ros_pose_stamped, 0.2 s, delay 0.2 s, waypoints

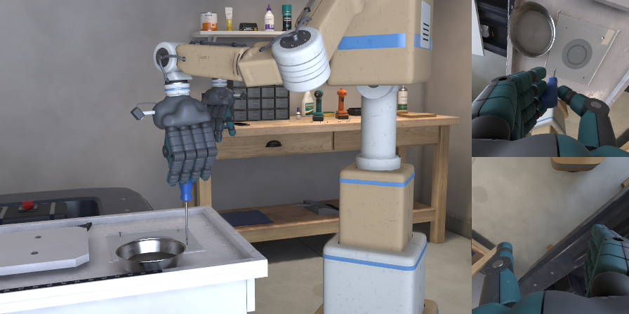R 662 -241 187, 0 0 -100, 0 100 0, 156, tips 0 -96 181, 43 93 184, 14 93 184, -14 93 184, -43 93 184. L 344 495 188, -8 2 -100, 87 -48 -8, 19, tips 0 27 179, 43 -19 184, 14 -18 184, -14 -19 184, -43 -18 184. Camera -326 1503 415, 46 -87 -16, -88 -47 -2
right_pose: {position: {x: 0.6616, y: -0.2410, z: 0.1873}, orientation: {x: 0.000, y: -1.000, z: 0.002, w: 0.001}}
right_gripper: {position: 0.1564}
right_thumb: {thumb_x: 0.0000, thumb_y: -0.0958, thumb_z: 0.1806}
right_index: {index_x: 0.0427, index_y: 0.0929, index_z: 0.1837}
right_middle: {middle_x: 0.0142, middle_y: 0.0929, middle_z: 0.1837}
right_ring: {ring_x: -0.0142, ring_y: 0.0929, ring_z: 0.1837}
right_little: {little_x: -0.0427, little_y: 0.0929, little_z: 0.1837}
left_pose: {position: {x: 0.3445, y: 0.4953, z: 0.1878}, orientation: {x: -0.861, y: -0.507, z: 0.030, w: 0.027}}
left_gripper: {position: 0.0194}
left_thumb: {thumb_x: 0.0000, thumb_y: 0.0267, thumb_z: 0.1787}
left_index: {index_x: 0.0427, index_y: -0.0185, index_z: 0.1835}
left_middle: {middle_x: 0.0142, middle_y: -0.0185, middle_z: 0.1835}
left_ring: {ring_x: -0.0142, ring_y: -0.0186, ring_z: 0.1836}
left_little: {little_x: -0.0427, little_y: -0.0185, little_z: 0.1835}

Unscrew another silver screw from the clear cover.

right_pose: {position: {x: 0.6613, y: -0.2418, z: 0.1873}, orientation: {x: 0.000, y: -1.000, z: 0.001, w: 0.000}}
left_pose: {position: {x: 0.3433, y: 0.4947, z: 0.1915}, orientation: {x: -0.826, y: -0.562, z: 0.032, w: 0.025}}
left_gripper: {position: 0.0051}
left_thumb: {thumb_x: 0.0000, thumb_y: 0.0056, thumb_z: 0.1712}
left_index: {index_x: 0.0427, index_y: -0.0085, index_z: 0.1800}
left_middle: {middle_x: 0.0142, middle_y: -0.0087, middle_z: 0.1801}
left_ring: {ring_x: -0.0142, ring_y: -0.0088, ring_z: 0.1802}
left_little: {little_x: -0.0427, little_y: -0.0089, little_z: 0.1802}
